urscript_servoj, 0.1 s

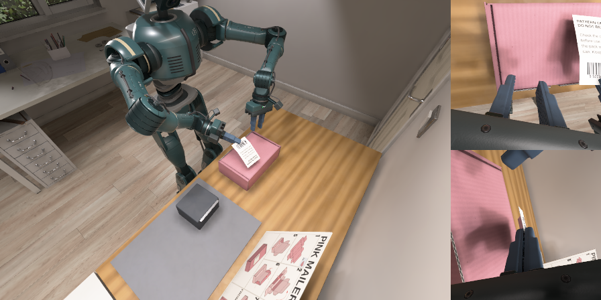R joints 93 26 -142 128 -19 -81 48, 448 -73 978, 90 33 -30, 32 -3 95, 0. L joints 86 28 -94 99 84 -74 54, 462 46 983, 8 -17 -98, -31 -94 14, 30. Torso joints 465. Base. Camera 789 -565 1621, -42 50 -76, 78 62 -1
servoj([1.6306, 0.4496, -2.4831, 2.2287, -0.3356, -1.4157, 0.8316]) # right
rq_move(255) # right
servoj([1.4926, 0.4940, -1.6410, 1.7318, 1.4654, -1.2866, 0.9416]) # left
rq_move(185) # left
set_torso([0.465])
set_base([0.000, 0.000, 0.0000])

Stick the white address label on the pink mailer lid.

servoj([1.5919, 0.4572, -2.4589, 2.2042, -0.4064, -1.3665, 0.7968]) # right
servoj([1.4935, 0.4938, -1.6406, 1.7323, 1.4659, -1.2874, 0.9422]) # left
set_base([0.000, 0.000, 0.0001])
